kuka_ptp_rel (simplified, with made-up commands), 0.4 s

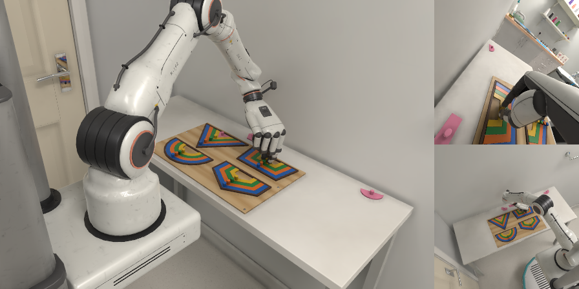R joints -18 50 82 -58 89 113, 637 58 33, -3 -2 -100, -25 -97 3, 0, tips 22 52 177, 23 80 178, 9 64 89, -14 61 80, -31 59 72. Torso joints 551. Base. Camera -235 -553 690, 62 60 -51, 71 -70 3

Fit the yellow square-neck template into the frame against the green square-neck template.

PTP_REL {A1 0.02, A2 -0.05, A3 0.01, A4 -0.04, A5 0.04, A6 -0.04}
GRIP(3.8)
SET_thumb({thumb_x 0.1, thumb_y -6.8, thumb_z 0.9})
SET_index({index_x -1.0, index_y 7.0, index_z 1.3})
